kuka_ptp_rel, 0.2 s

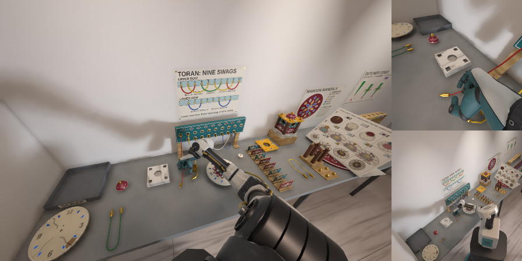R joints 10 42 90 71 -76 2, 441 -356 70, -25 46 -85, 97 17 -19, 12, tips 18 28 107, 18 66 107, 6 44 74, -10 40 66, -21 39 60. Torso joints 417. Base. Head -45 35. Camera 56 -68 717, 58 -58 -58, -71 -71 0

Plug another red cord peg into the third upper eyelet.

PTP_REL {A1 -0.78, A2 -1.27, A3 -0.92, A4 2.96, A5 0.35, A6 -14.44}
GRIP(12.8)
